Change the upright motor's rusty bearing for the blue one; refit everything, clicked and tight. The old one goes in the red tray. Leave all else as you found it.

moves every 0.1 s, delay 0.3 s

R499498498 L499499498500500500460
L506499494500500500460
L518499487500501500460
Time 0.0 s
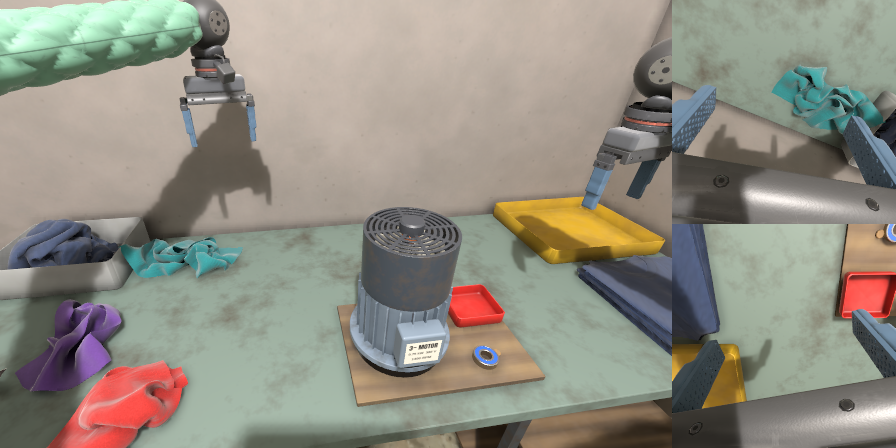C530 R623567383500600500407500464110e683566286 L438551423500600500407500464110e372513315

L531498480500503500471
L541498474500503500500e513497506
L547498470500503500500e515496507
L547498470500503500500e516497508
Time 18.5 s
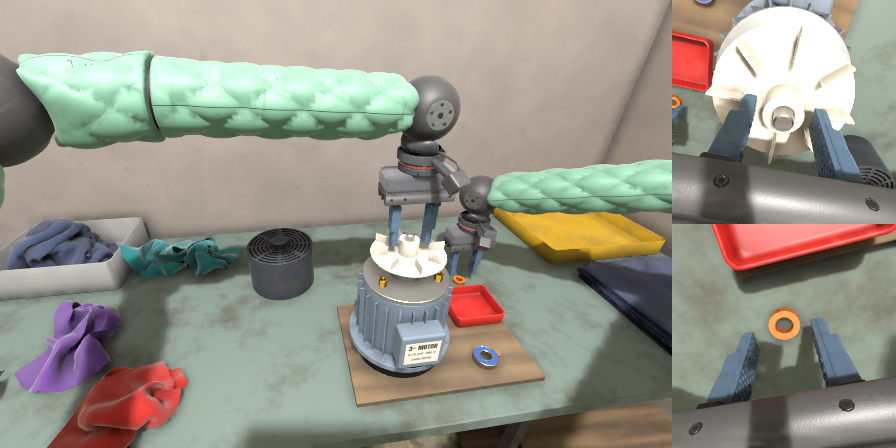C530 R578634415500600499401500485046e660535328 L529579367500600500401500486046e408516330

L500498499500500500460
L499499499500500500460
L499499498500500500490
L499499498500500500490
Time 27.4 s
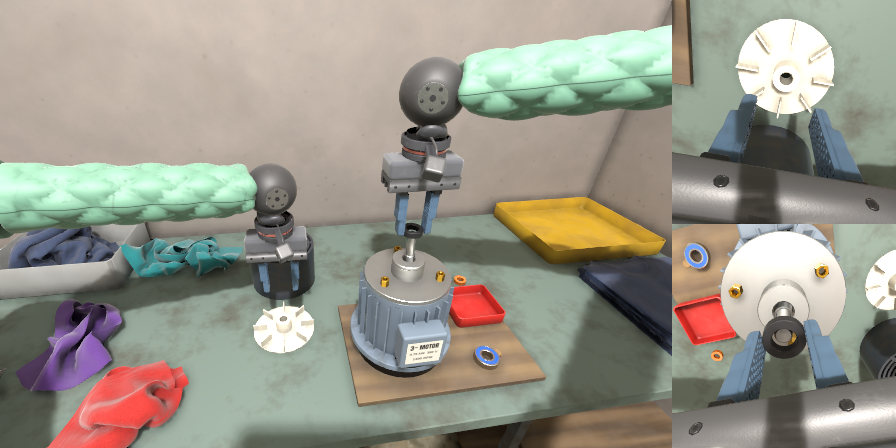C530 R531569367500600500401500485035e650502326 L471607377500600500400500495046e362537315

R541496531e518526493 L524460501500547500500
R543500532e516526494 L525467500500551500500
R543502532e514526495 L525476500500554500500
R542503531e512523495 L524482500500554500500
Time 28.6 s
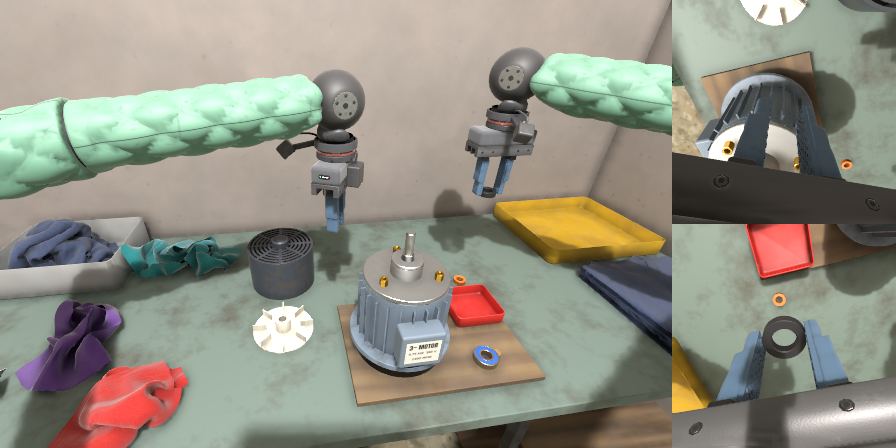C530 R579574405499600500401499485035e667531315 L500577379499600500549501587023e385533327

R524544517e499511505 L525497501501554500500
R518547513e498508506 L525497500500554500500
R511550508e497506507 L525497500500554500500
R506551504e495502509 L525497500500552499500
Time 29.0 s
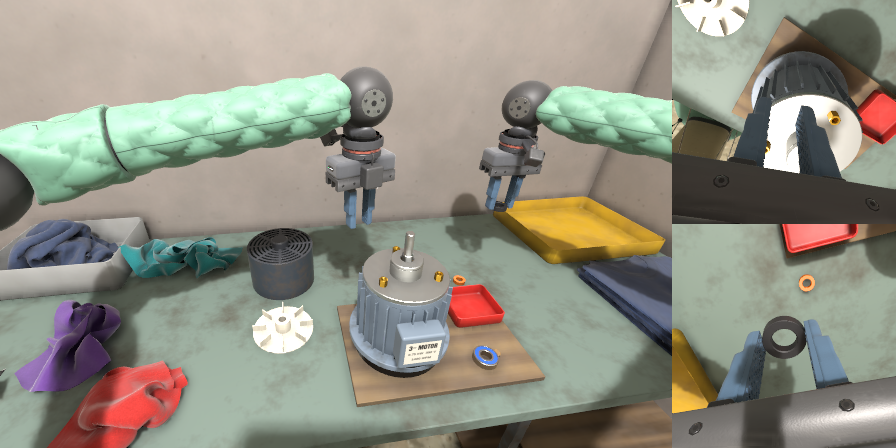C530 R592590415500600500401500485035e669539315 L511576380500600500596500527023e395537332

R502554500e493502512 L524500500500552500500
R500552499500500500500e493499512 L522503501500548500500
R500553498e490497516 L517506500500538499500
R500550498e490496516 L510507499501524499500
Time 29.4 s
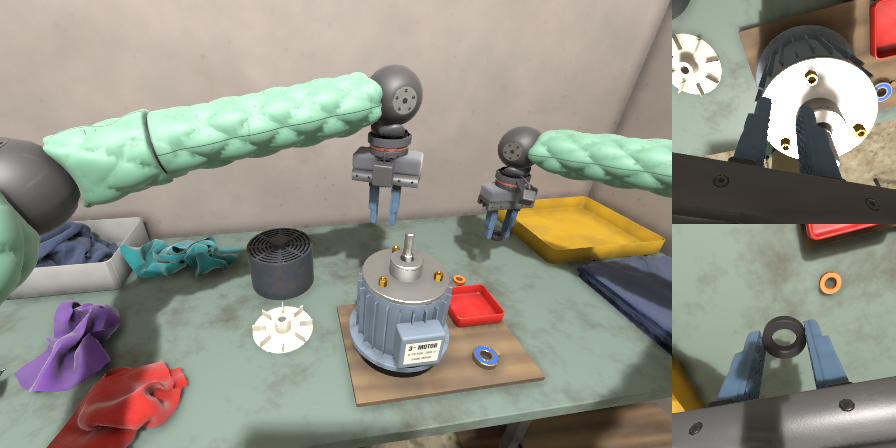C530 R595613418500600500401500485035e669542316 L522576381499600500588500452023e405539335

R499541498e489495517 L504504499501511500500
R499529498 L501500498500503500500
R500518498
R500510498501500500517
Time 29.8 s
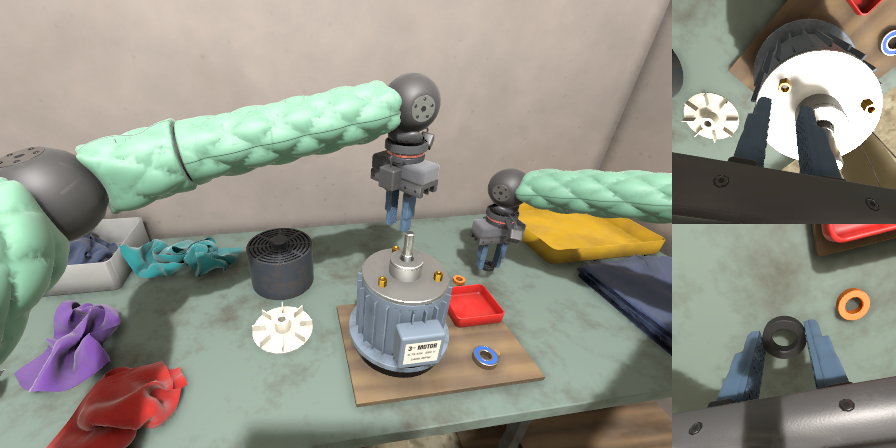C530 R595635418500600499401500485035e667543319 L527579381500600500562500422023e410542337

R500503498
hold
hold
R499497499
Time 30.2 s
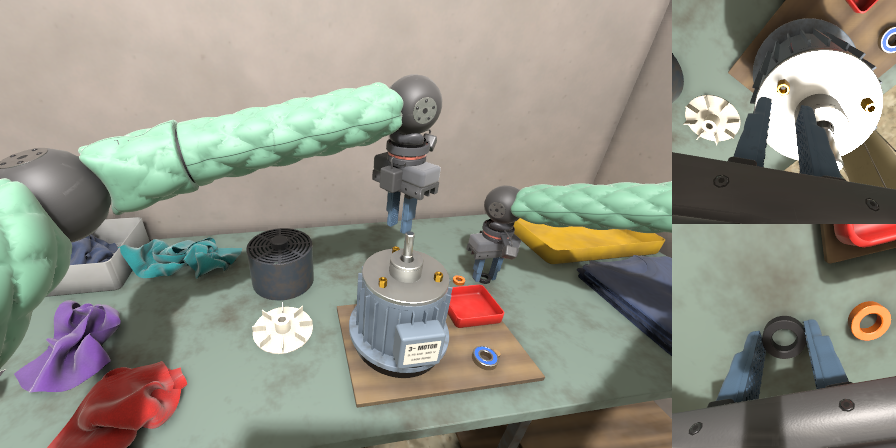C530 R595641418500600500401500485045e666543321 L527579381500600500562500421023e410542337

R499490499
R500482498
R500479498
R500482498
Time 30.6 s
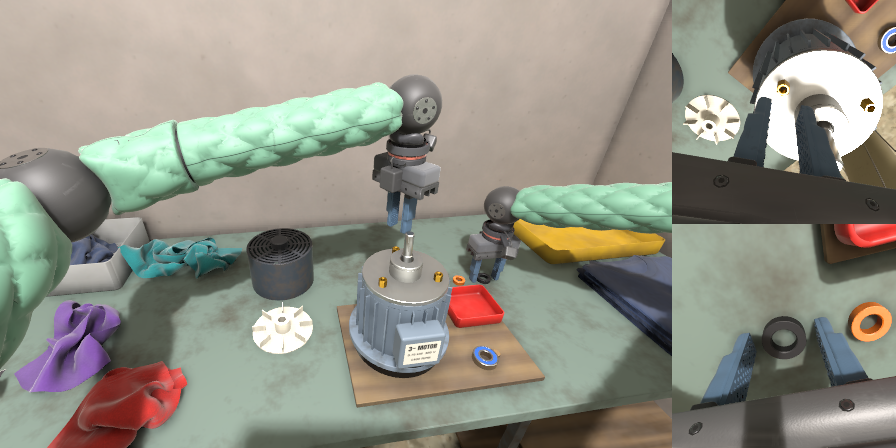C530 R595641418500600500401500485052e666543321 L527579381500600500562500422023e410542337

R500489498
R500495498
hold
hold
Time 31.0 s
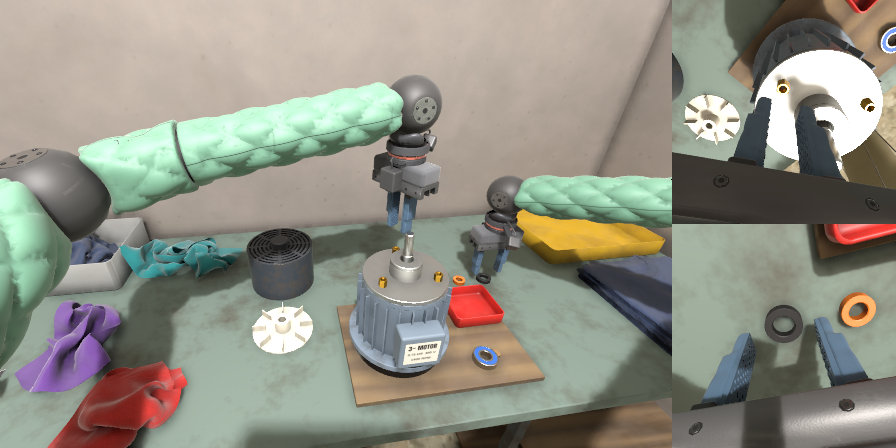C530 R595634418500600500401500485052e667543319 L527579381500600500562500422023e410542337

hold
hold
L499512499
L499525499
L499530499500499500500
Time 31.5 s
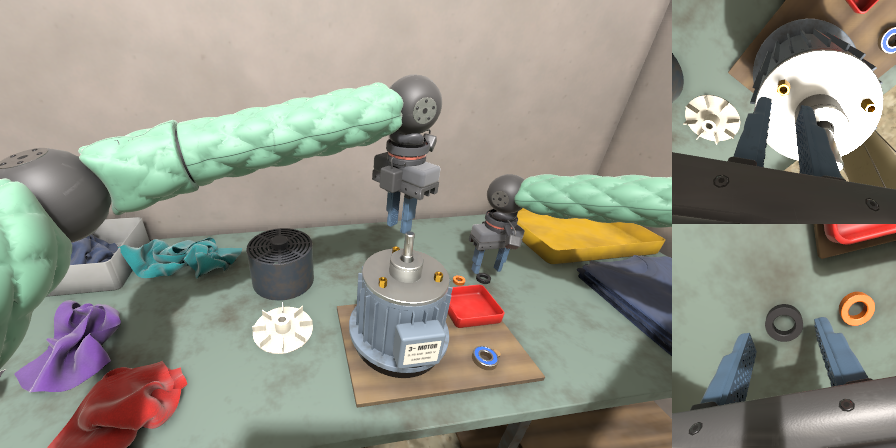C530 R595634418500600500401500485052e667543319 L527579381500600500562500422023e410542337

L499526499
L500517499
L500508498e504506501
L499501498
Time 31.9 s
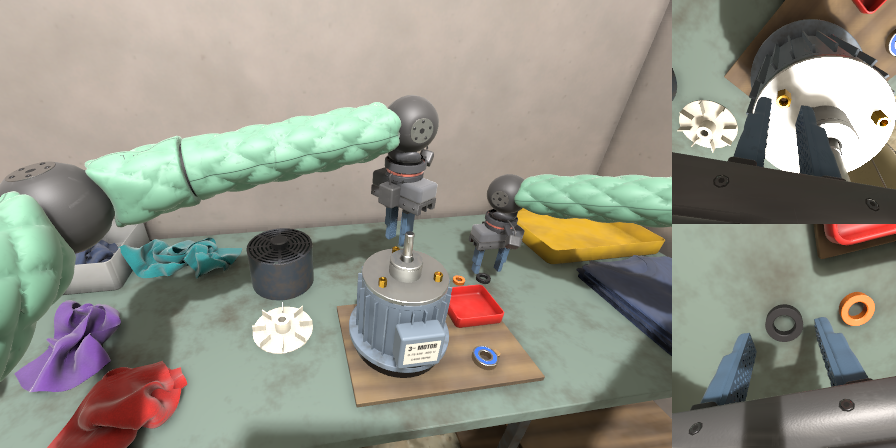C530 R595634418500600500401500485052e667543319 L527590381500600500563500422023e409549337

hold
hold
L500499499500500500477
L500499499
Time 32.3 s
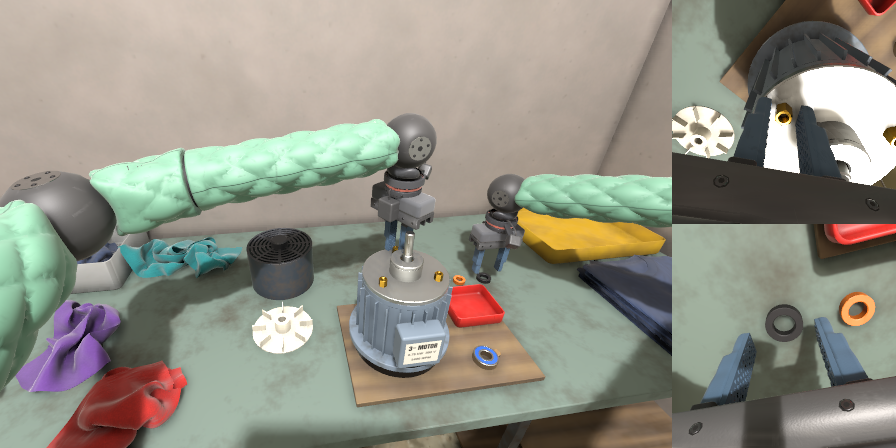C530 R595634418500600500401500485052e667544319 L527593381500600500563500422023e409550337

hold
hold
hold
hold
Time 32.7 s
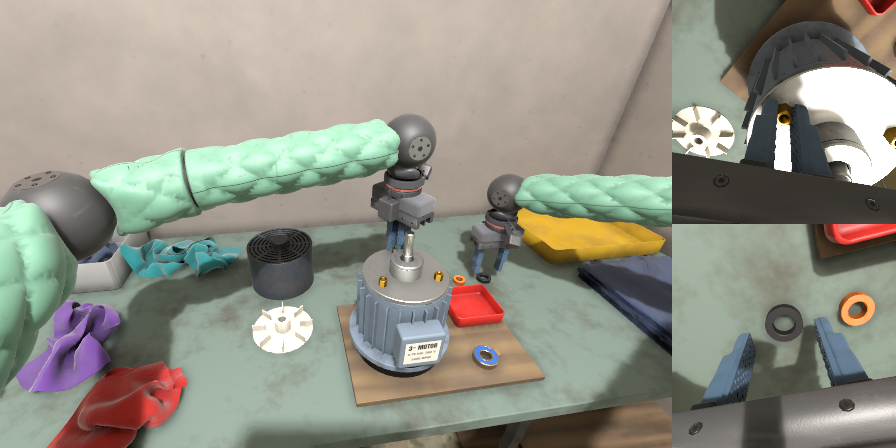C530 R595634418500600500401500485052e667543319 L527593381500600500563500422012e409550337

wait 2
L499498499501477500500
L499498499501454500500e505499501
L499498499501444500500
L499498498500444500500
L499498498500444500500e505498501
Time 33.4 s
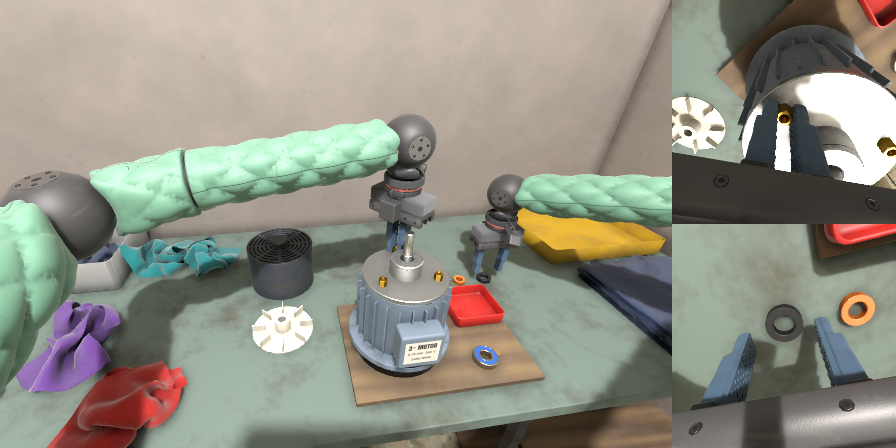C530 R595634418500600500401500485052e667543319 L527593381500600500578500438012e409550337

L499498498500444500500
L500498498500444500500
L500498498500444500500e506498501
L500498498500444500500
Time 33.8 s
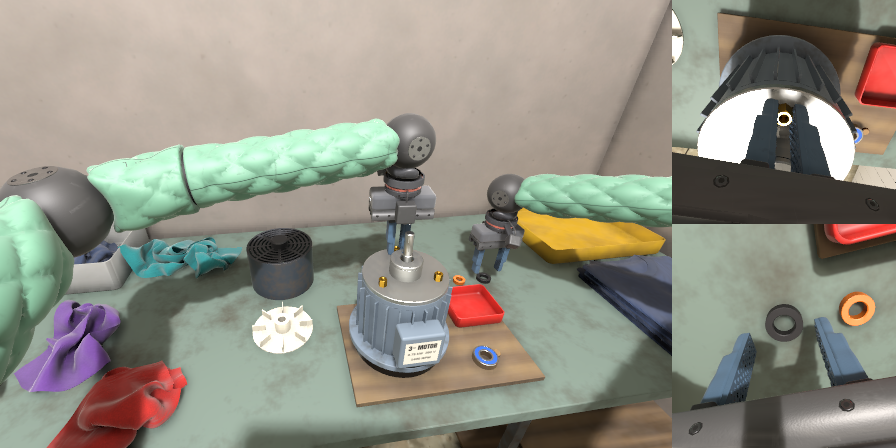C530 R595634418500600500401500485052e667544319 L527594381500600500599500515012e409548337

L500498499500444500500
L500498499500444500500e506497501
L500498499500445500500
L500498499500445500500
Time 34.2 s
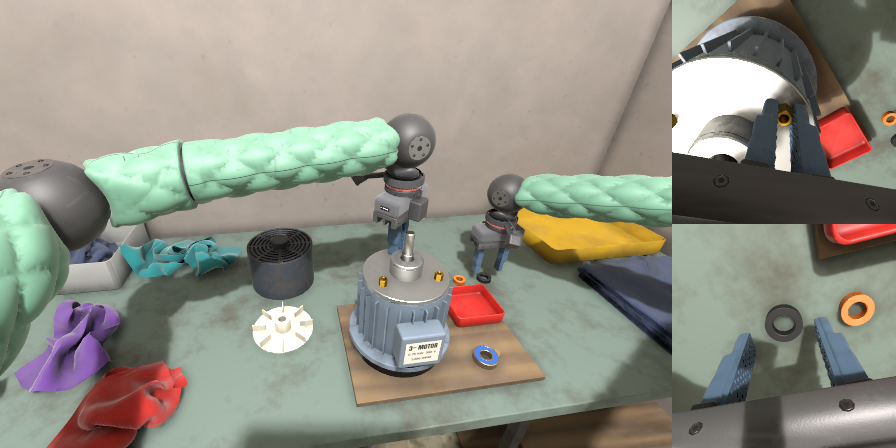C530 R595634418500600500401500485052e667544319 L527593381500600500547500588012e408546337

L500498499500444500500e506497501
L500498499500445500500
L500497499500443500500
L500498499500444500500e507495501
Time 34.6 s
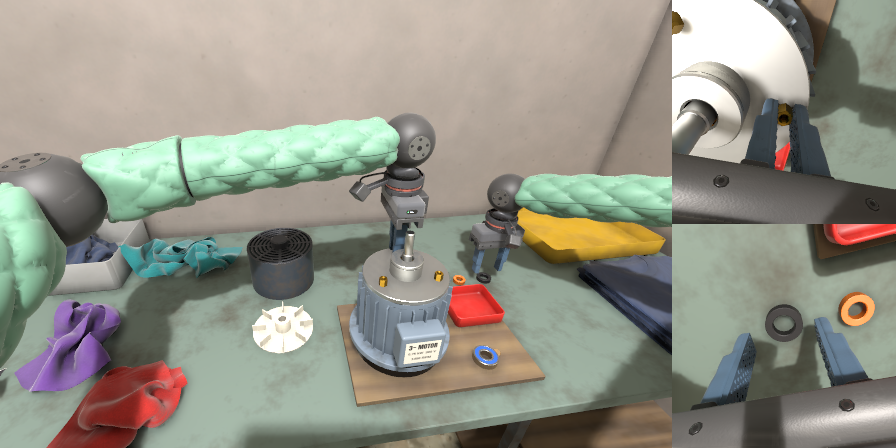C530 R595634418500600500401500485052e667543319 L527593381500600500468500595012e408543337

L500498499500444500500
L500498499500444500500
L499498499500444500500e507494501
L499498499500444500500
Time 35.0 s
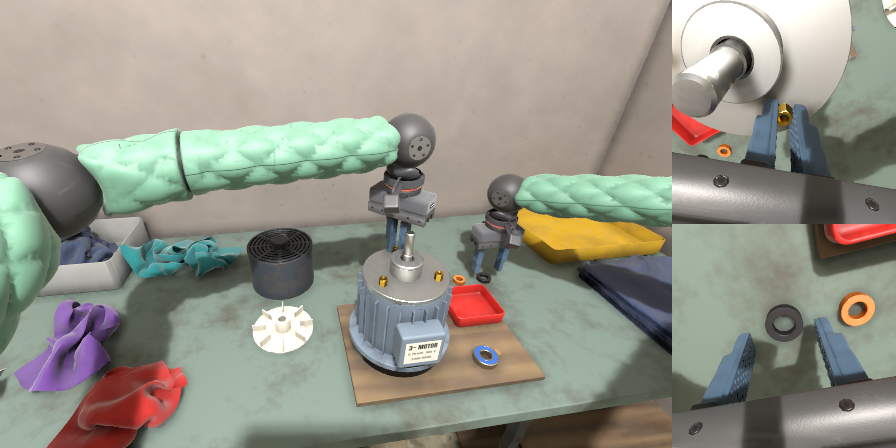C530 R595634418500600500401500485052e667543319 L527593381500600500409500541012e408540336

L499498499500444500500
L499498499500443500500e507492500
L499498499500444500500
L499497499500448500500
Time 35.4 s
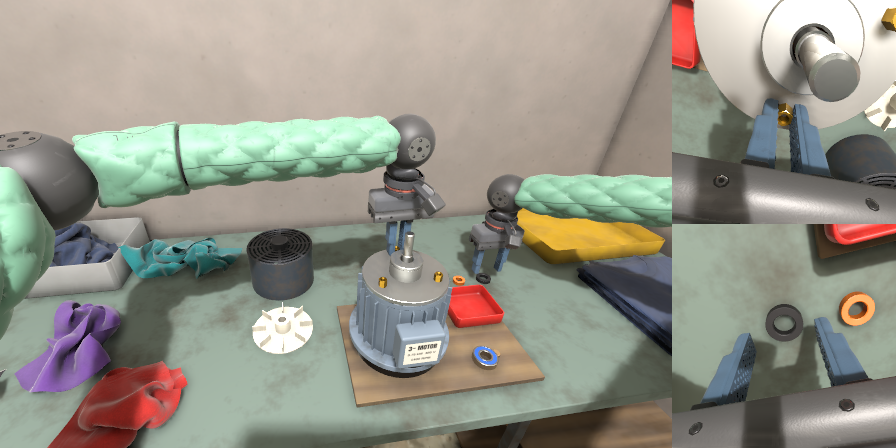C530 R595634418500600500401500485052e667543319 L527594381500600500408500461012e408537336

L499497499500454500510
L499498499500472500509
hold
L500498498500499500500
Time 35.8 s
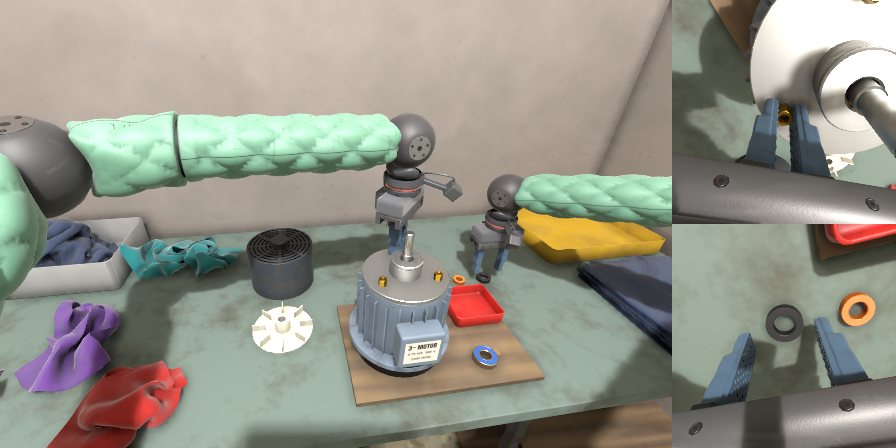C530 R595634418500600500401500485052e667543319 L527593381500600500453500412012e409533335

L500498498
hold
hold
hold
hold
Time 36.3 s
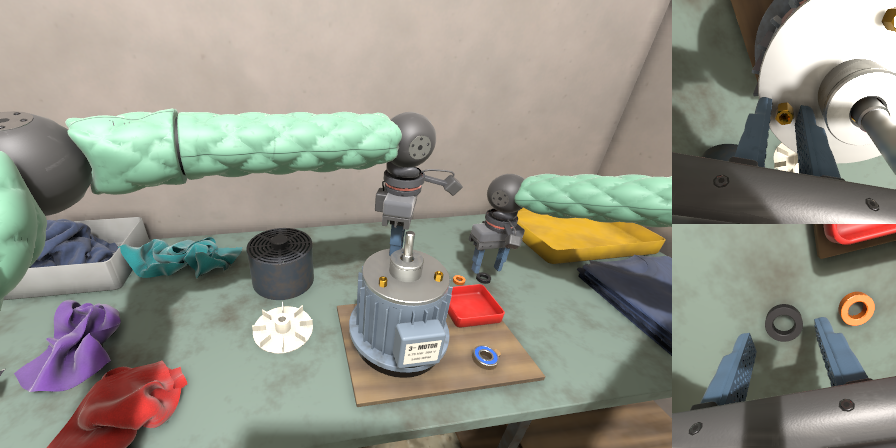C530 R595634418500600500401500485052e667543319 L527593381500600500468500405021e409532335

hold
L499498498500523500500e507506503
L499498498500545500500
L499499499500555500500
L500499499500555500500e506515504
L500498499500555500500
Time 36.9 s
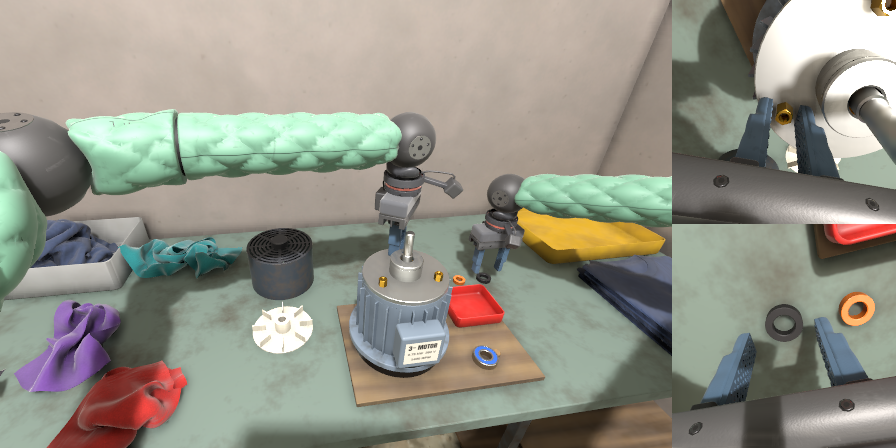C530 R595634418500600500401500485052e667543319 L527593381500600500440500420021e409533335

L500498498500557500500e506512503
L499499498500557500500
L499498499501556500500e505513503
L499498499500555500500
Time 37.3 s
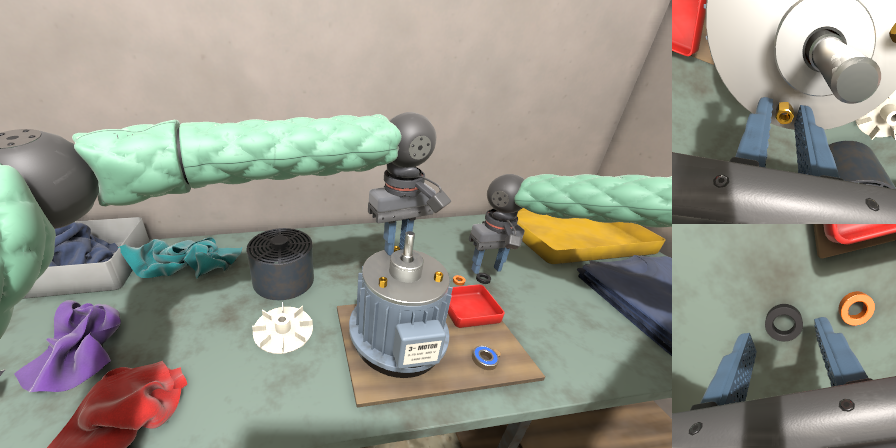C530 R595634418500600500401500485052e667543319 L527593381500600500401500489021e409538336

L499499498500556500500e506511503
L500499498500556500500
L500498499500556500500e508509503
L500498499500555500500
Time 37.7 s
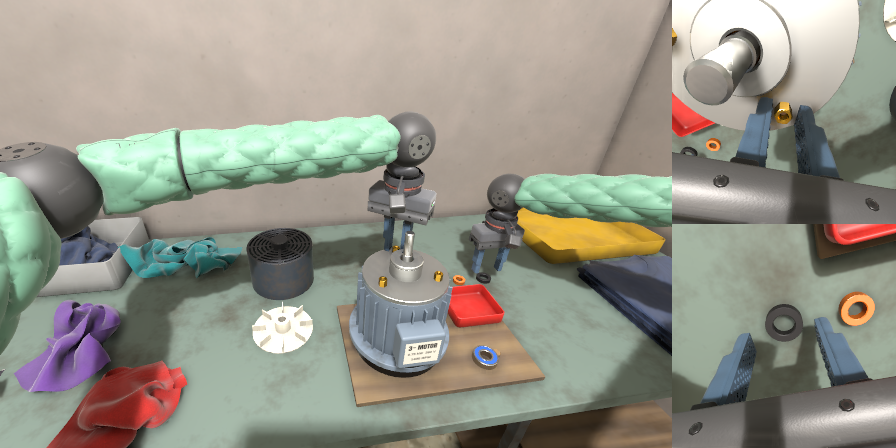C530 R595634418500600500401500485052e667543319 L527593381500600500425500566021e408541337

L499498498500555500500e505509502
L499499498500556500500
L499499498500557500500e506508502
L499499499500556500500
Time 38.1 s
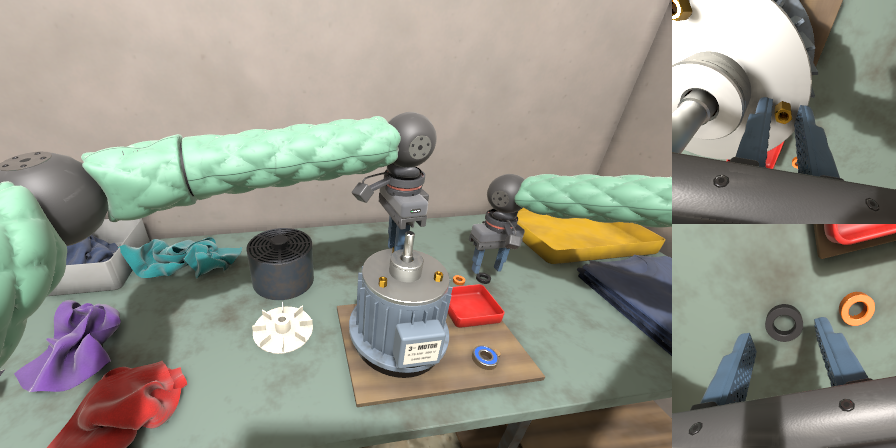C530 R595634418500600500401500485052e667543319 L527593381500600500497500600021e409544337

L499498499501556500500
L500498499500556500500e506508502
L500498498500555500500
L499498498500557500500e506507502
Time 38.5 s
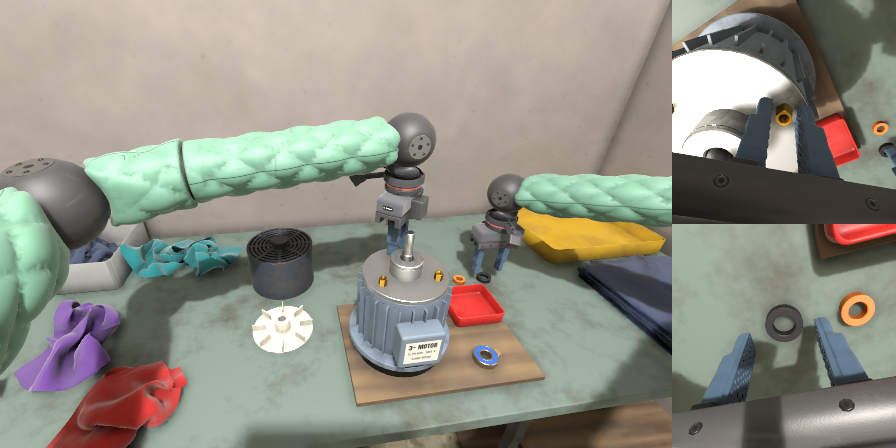C530 R595634418500600500401500485052e667543319 L527593381500600500564500577021e409546337

L499499498500556500500
L499498499500556500500e507506502
L500499499500554499500
L500498499500549499500
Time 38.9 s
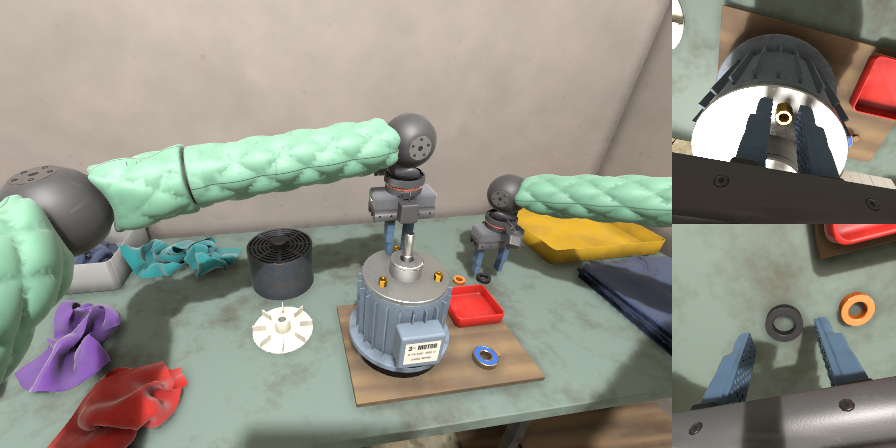C530 R595634418500600500401500485052e667543319 L527593381499600500600501494021e409549337

L499498498500541500500e507504502
L499498498500523500500
L499498498500508500500
hold
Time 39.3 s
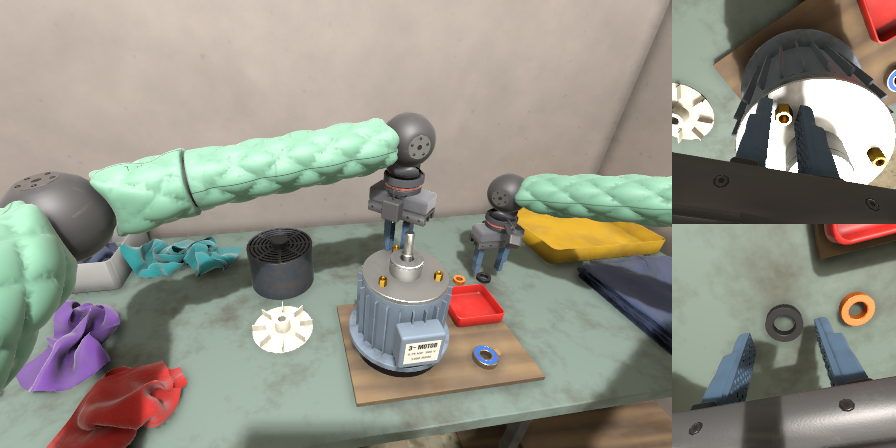C530 R595634418500600500401500485052e667543319 L527593381500600500572500430021e409550337

L500498499501500500479
hold
hold
hold
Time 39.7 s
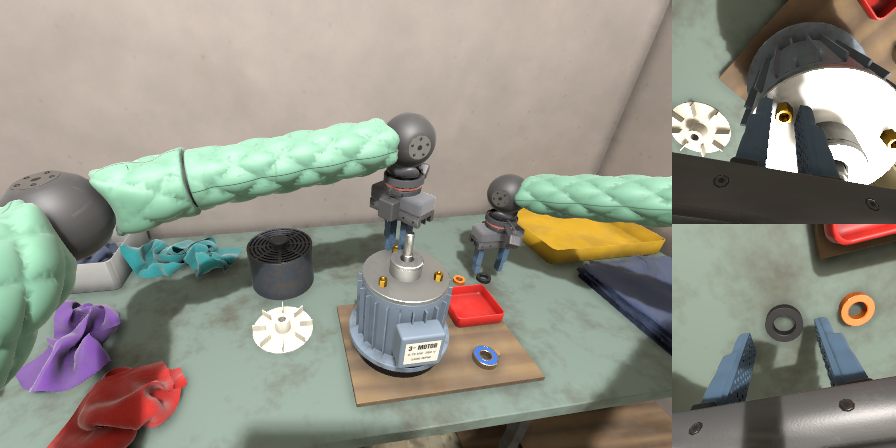C530 R595634418500600500401500485052e667543319 L527593381500600500566500425021e409550337

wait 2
L499499499500477500500
L499498499500454500500e505500501
L499498498500445500500
L499498498500444500500
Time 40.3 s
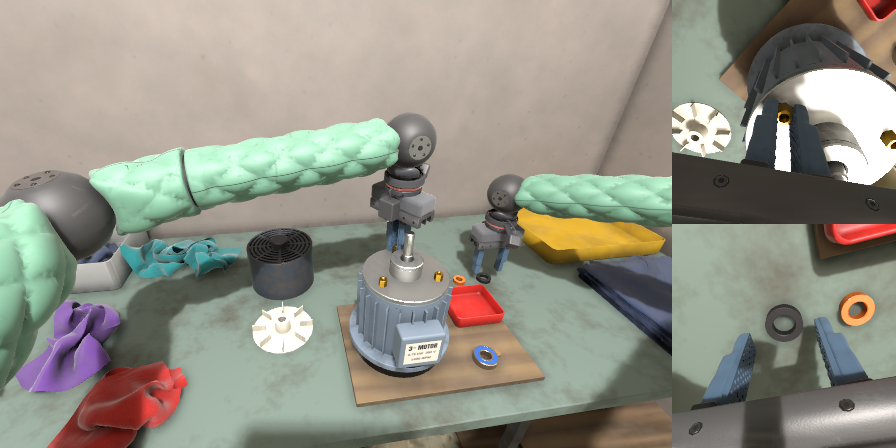C530 R595634418500600500401500485052e667543319 L527593381500600500575500434012e409550338

L499498498500444500500e505500501
L499498498500444500500
L500498498500443500500e506497501
L500498498500444500500
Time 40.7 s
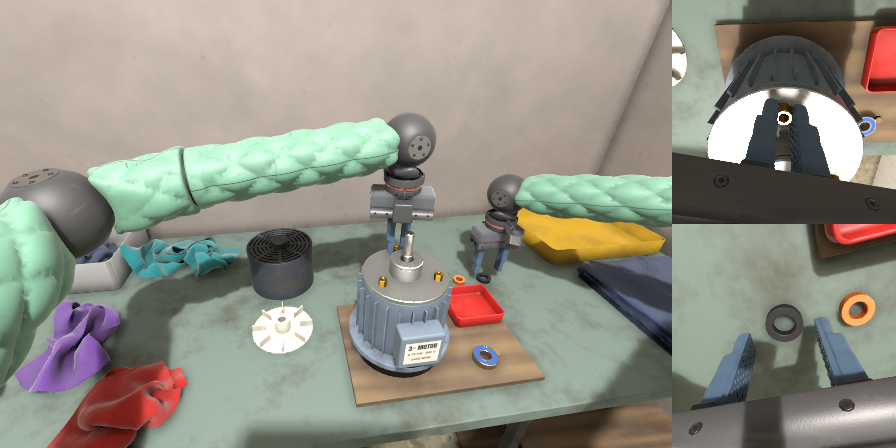C530 R595634418500600500401500485052e667543319 L527593381500600500600500509012e409548337

L500498499500445500500e506497501
L499498499500444500500
L499498499500444500500
L500498499500444500500e506497501
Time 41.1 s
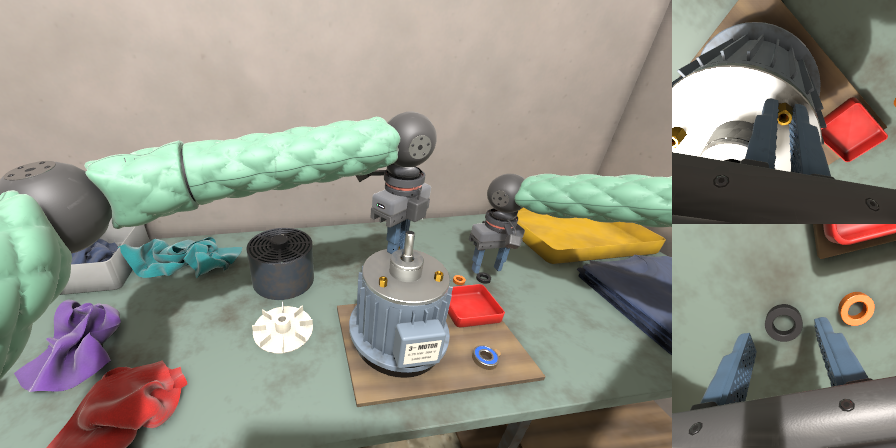C530 R595634418500600500401500485052e667543319 L527593381500600500561500580012e409546337

L500498499500444500500
L500498499500444500500
L500498499500443500500e506497501
L500498499500444500500
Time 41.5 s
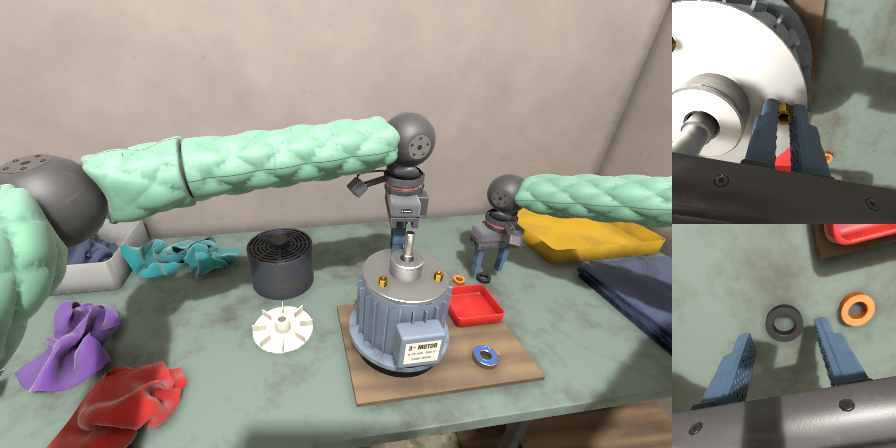C530 R595634418500600500401500485052e667543319 L527593381500600500484500599012e409544337

L499498499500443500500e507494501
L499498499500444500500
L499498499500444500500
L499498499500443500500e507495501
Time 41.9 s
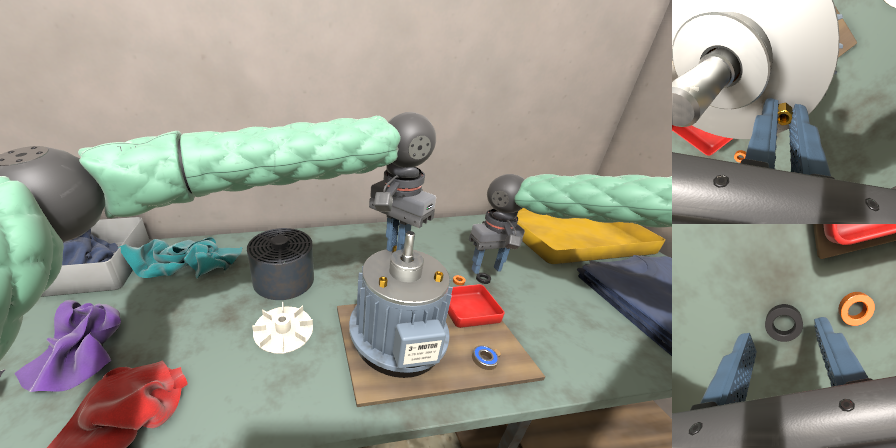C530 R595634418500600500401500485052e667543319 L527593381500600500422500563012e408542337

L500498499500444500500
L499498499500445500500e508494501
L499498499500445500500
L499498499500444500500e507492500
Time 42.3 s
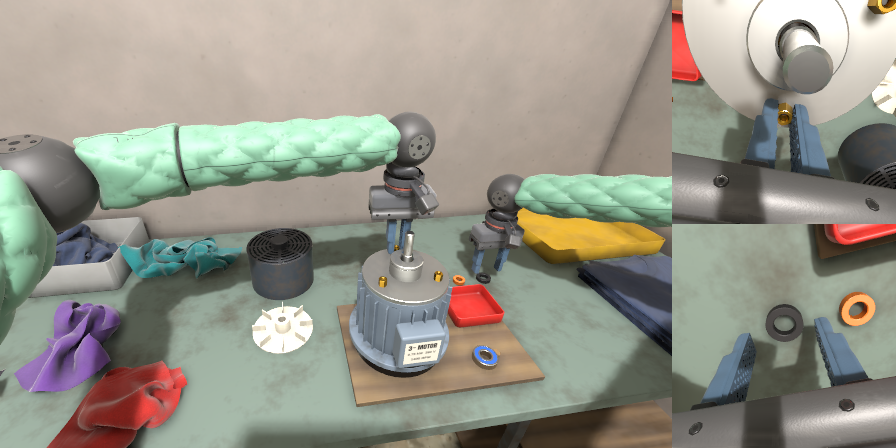C530 R595634418500600500401500485052e667543319 L527593381500600500403500475012e408537336

L499498499500448500500
L499498499500455500510
L499498499500473500509
hold
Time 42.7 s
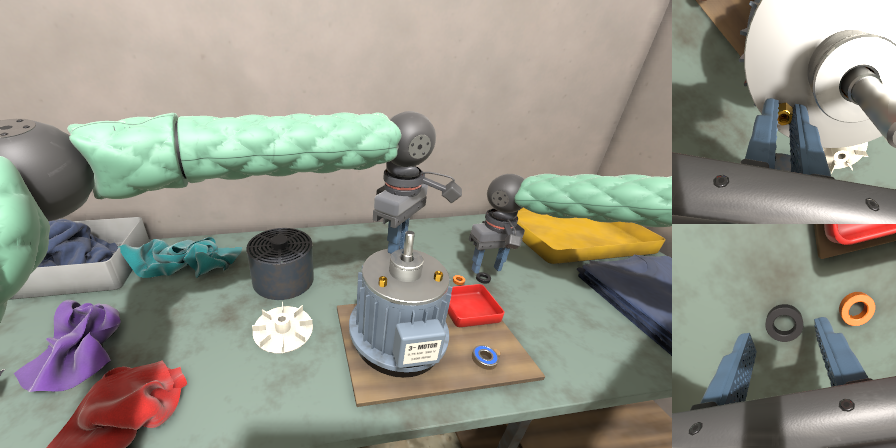C530 R595634418500600500401500485052e667543319 L527593381500600500451500413012e409533335

hold
hold
hold
L500499498500523500500e507506503
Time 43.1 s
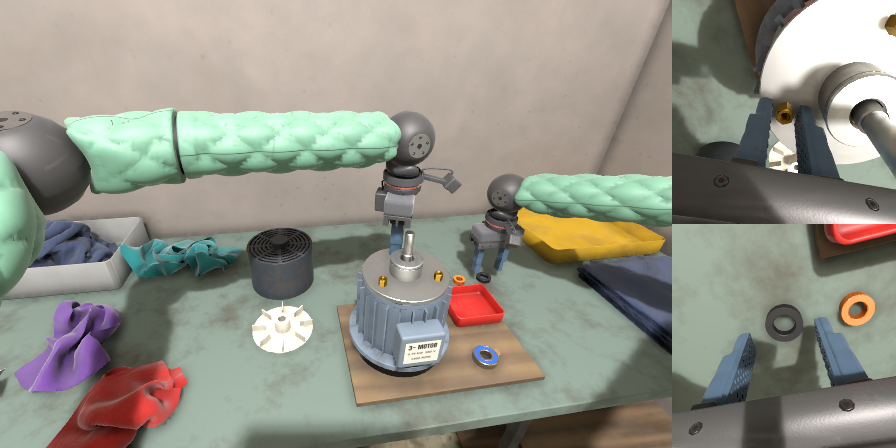C530 R595634418500600500401500485052e667543319 L527593382500600500473500404021e409532335

L500499498500546500500
L499499498500556500500
L499499499500555500500e506515504
L499498499501556500500
L500498498501556500500
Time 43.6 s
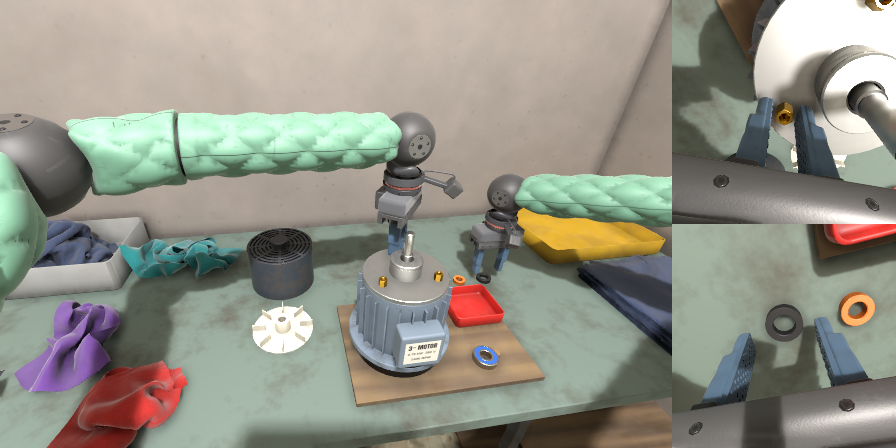C530 R595634418500600500401500485052e667543319 L527593381500600500435500424021e408535336

L500499498500556500500e505513503
L500498499500556500500
L499498499500556500500
L499499498500556500500e507510503
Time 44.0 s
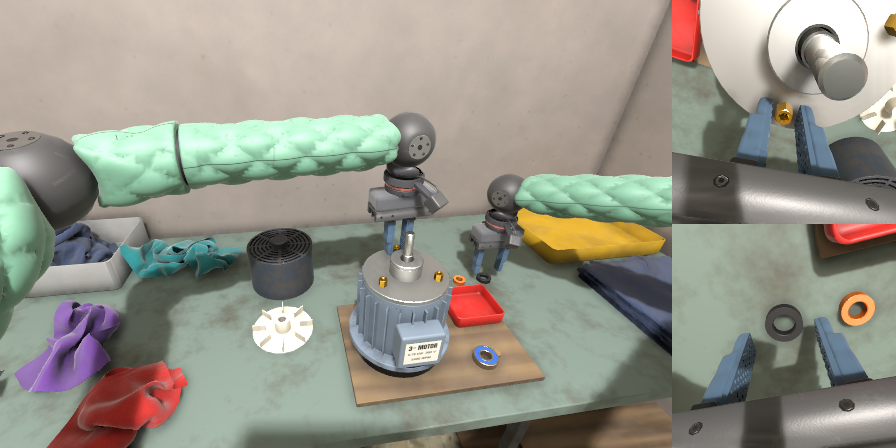C530 R595634418500600500401500485052e667543319 L527593381500600500400500495021e408539336

L499499498500557500500
L499498498500555500500
L500498499500556500500e508510503
L500498499501556500500
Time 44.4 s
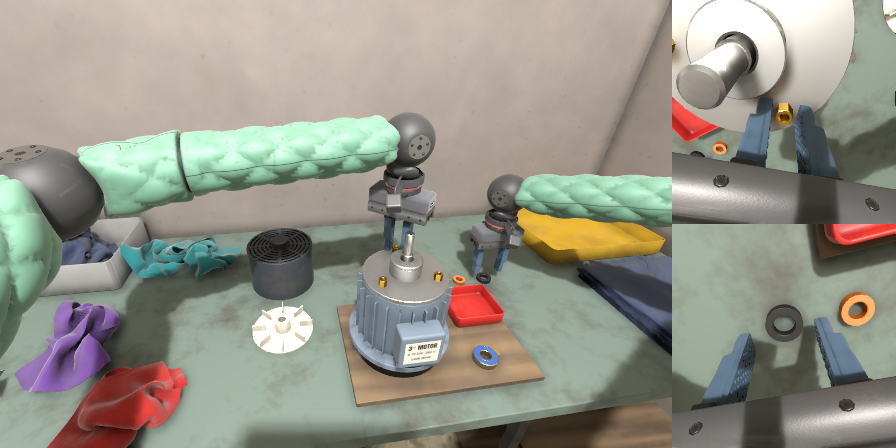C530 R595634418500600500401500485052e667543319 L527593381500600500429500570021e408542337

L499498498501556500500
L499499498500556500500e505509502
L499499499500555500500
L500498499500556500500
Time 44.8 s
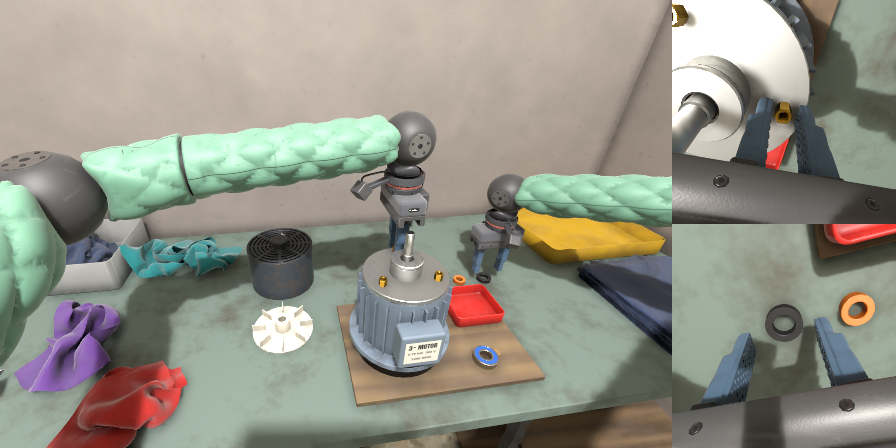C530 R595634418500600500401500485052e667543319 L527593381500600500504500600021e408545337

L500498498500557500500e507507502
L499498498500556500500
L499499499501556500500
L499499499500555500500e506508502
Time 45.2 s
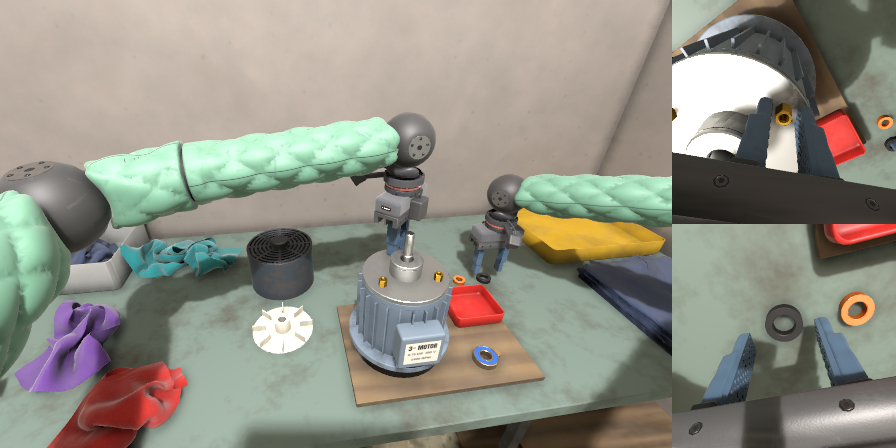C530 R595634418500600500401500485052e667544319 L527593381500600500575500566021e409547337

L499499498500557500500
L499498498500554500500e507505502
L500498499500550500500
L500497499500541500500
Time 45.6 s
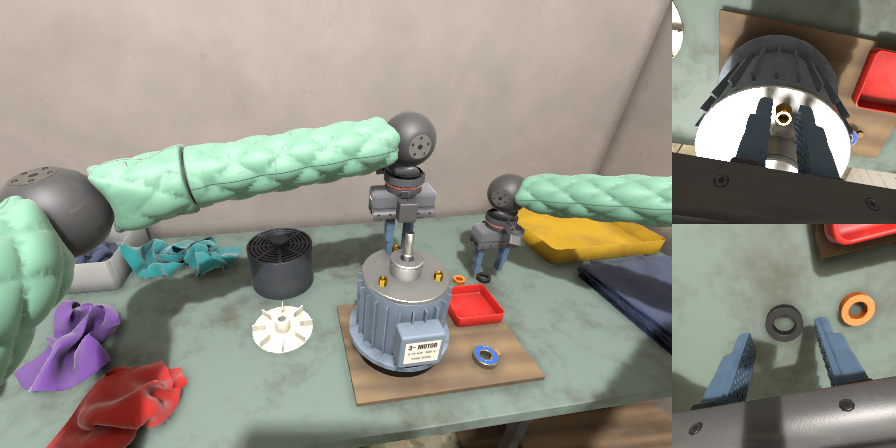C530 R595634418500600500401500485052e667543319 L527593381500600500600500499021e409549337

L499499498500524499500
L499499498
hold
L499498499500500500479
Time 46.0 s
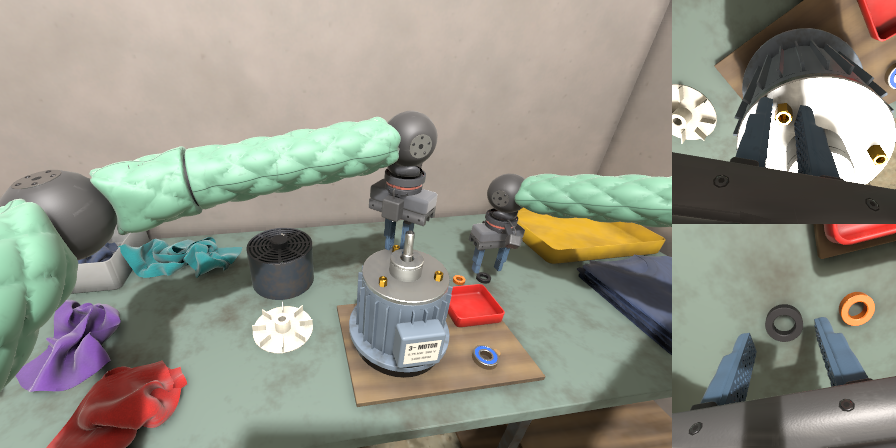C530 R595634418500600500401500485052e667543319 L527593381500600500575500434021e409550338

hold
hold
hold
hold
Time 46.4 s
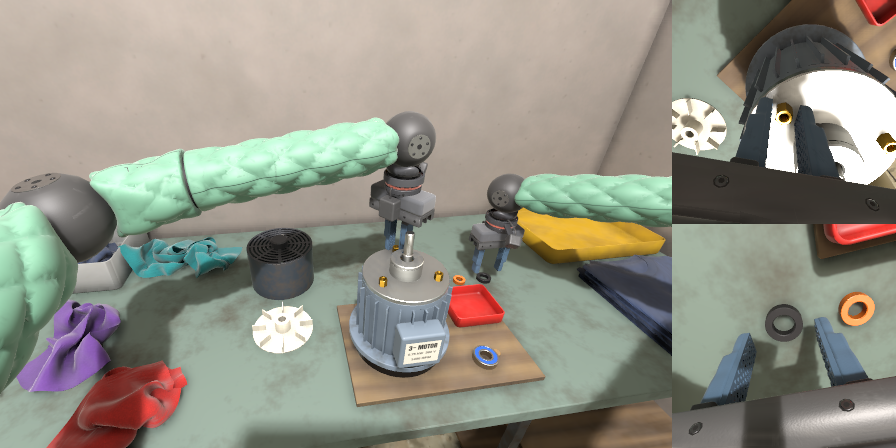C530 R595634418500600500401500485052e667543319 L527593381500600500570500428014e409551338

hold
L500498499501477500500e505499501
L500498499501454501500
L499498499500445500500e505498501
L499498499500445500500
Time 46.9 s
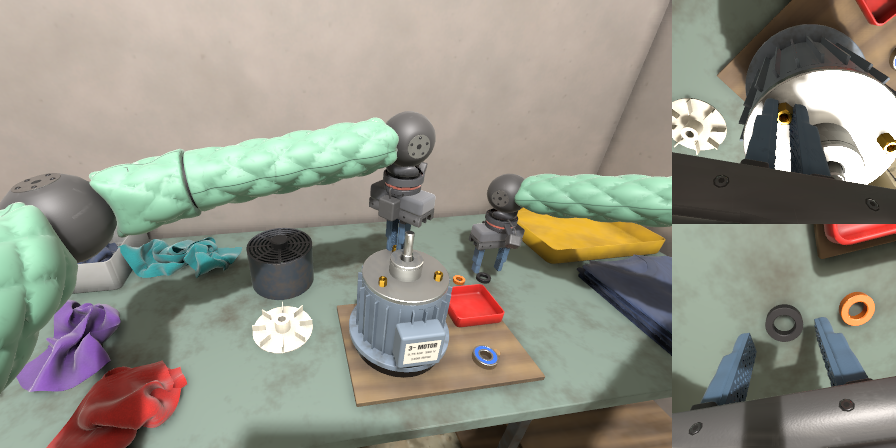C530 R595634418500600500401500485052e667543319 L527593381500600500578500437012e409550338

L499498499500444500500e506496501
L499498499500444500500
L499498499500444500500
L499498499500443500500e508498502
